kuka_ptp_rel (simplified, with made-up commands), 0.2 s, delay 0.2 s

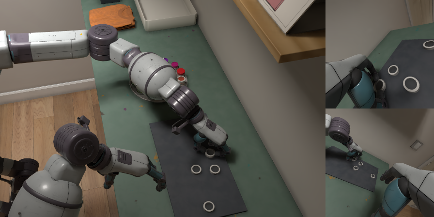R joints 99 60 -34 123 -115 101 -135, 682 -306 226, 0 0 -100, 100 0 0, 119, tips 21 -14 152, 30 130 154, 6 130 155. L joints 119 18 -85 72 59 -60 41, 956 -76 19, 2 -1 -100, -94 34 -2, 17, tips 25 -32 133, 26 -82 135, 9 -55 79. Torso joints 281. Base. Camera 732 -805 1088, 4 67 -74, 100 -6 0

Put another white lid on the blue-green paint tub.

R: PTP_REL {A1 -0.02, A2 0.01, A3 0.01, A4 -0.06, A5 0.00, A6 -0.04, A7 -0.05}
L: PTP_REL {A1 0.85, A2 3.90, A3 0.08, A4 5.11, A5 0.31, A6 -1.65, A7 1.76}
L: GRIP(1.4)
